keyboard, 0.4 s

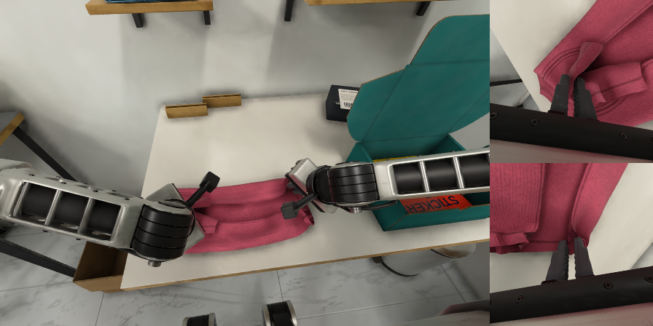R 125 439 289, -18 83 52, -71 -48 52, 10. L -138 426 221, -18 81 56, 55 55 -63, 9. Base. Head -8 50. Camera 1246, 0 77 64, 100 0 0

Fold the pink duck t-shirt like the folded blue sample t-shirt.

R> a1 r1 w1 z7 L> r1 z8
